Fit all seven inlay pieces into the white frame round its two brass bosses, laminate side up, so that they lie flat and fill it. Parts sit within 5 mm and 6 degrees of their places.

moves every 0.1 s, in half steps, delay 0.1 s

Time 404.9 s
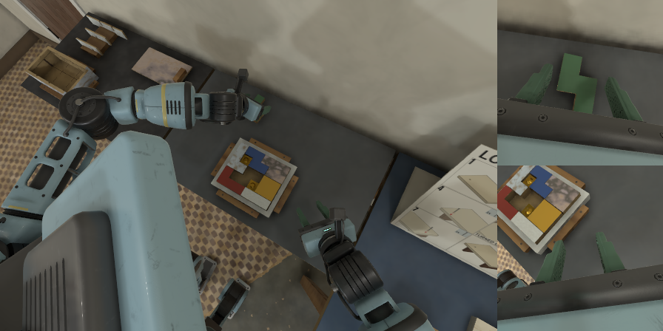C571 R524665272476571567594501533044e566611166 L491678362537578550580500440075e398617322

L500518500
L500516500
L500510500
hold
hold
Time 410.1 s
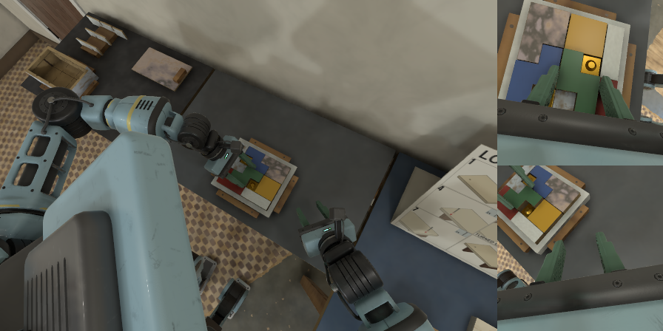C571 R524665272476571567594501533044e566611166 L483677298553577466447499415058e379619325

L500504500
hold
hold
L500502500500500500510
L500502500500500500506
hold
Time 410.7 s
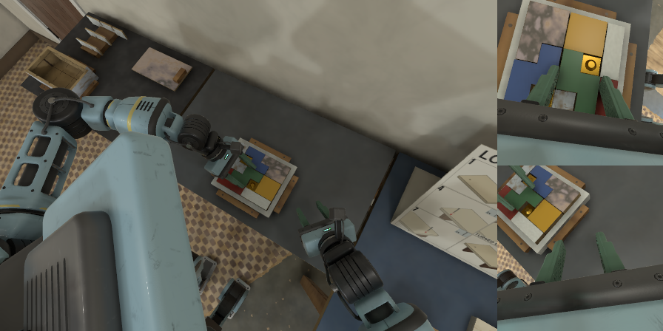C571 R524665272476571567594501533044e566611166 L483677298554577466447499415065e379619325

hold
L499500503
L493496505500496500500
L480484508500492500500
L458470513500484500500
L439460519500478500500e428462498
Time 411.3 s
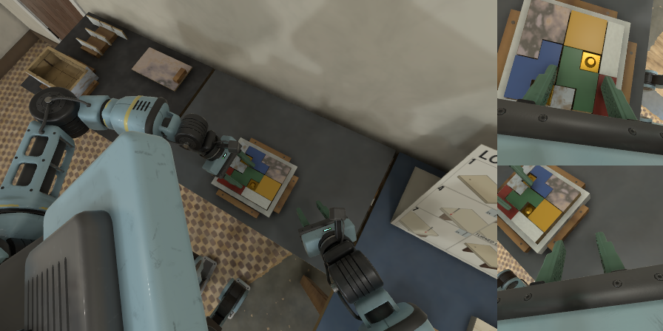C571 R524665272476571567594501533044e566611166 L481676299555577468450499414064e376618325

R500500500 L425456522500472500500
L421454524500472500500
L424454525498472501500
L439454521498478501500
L460458512501486502500
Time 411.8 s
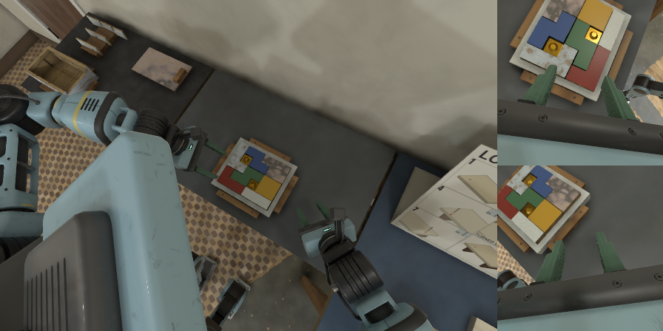C571 R524665272476571567594501533044e566611166 L462665305561577482472499404064e353609322

L479468507501492502500
L493480503
L498490501
L500496500
hold
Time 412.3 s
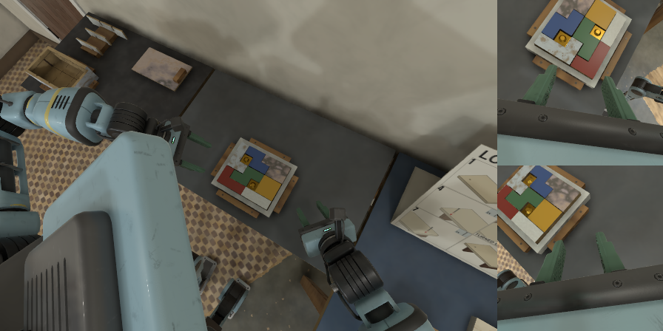C571 R524665272476571567594501533044e566611166 L456657307561578487479499402064e346607319

hold
hold
hold
hold
hold
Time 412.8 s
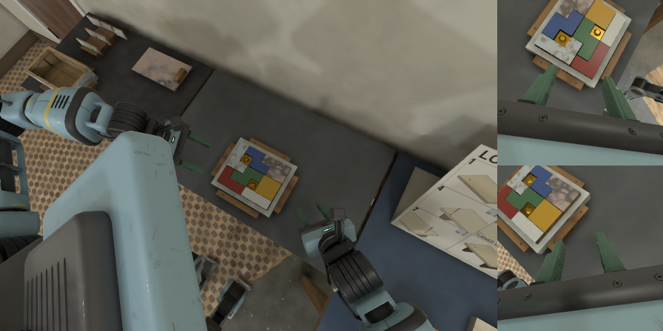C571 R524665272476571567594501533044e566611166 L456657307561578487479499402064e346606319

hold
hold
hold
hold
hold
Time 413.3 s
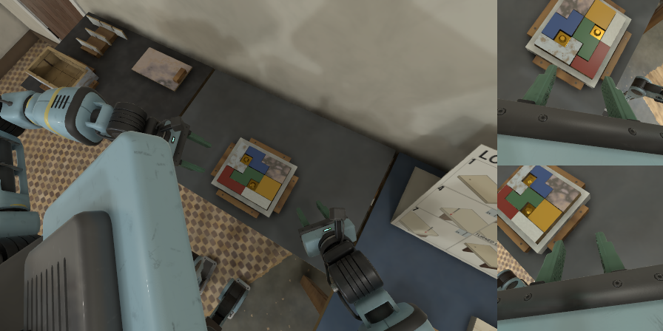C571 R524665272476571567594501533044e566611166 L456657307561578487479499402064e346606319

done
